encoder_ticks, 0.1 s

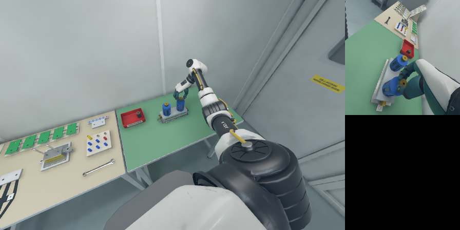R joints 44 36 60 64 -102 -76, 516 -433 158, 0 0 -100, 37 93 0, 16, tips 16 32 124, 23 59 124, 6 66 125, -10 43 56, -22 42 51. Torso joints 453. Base. Head -34 50. Camera 56 -49 701, 53 -36 -77, -56 -83 0
2548,2460,2731,2780,884,1178,16,16,32,124,23,59,124,6,66,125,-10,43,56,-22,42,51,453,0,0,2048,1659,2617

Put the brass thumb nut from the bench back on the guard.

2547,2462,2734,2783,883,1180,1,15,45,120,22,57,124,6,54,120,-10,43,56,-21,41,51,453,0,0,2048,1659,2617
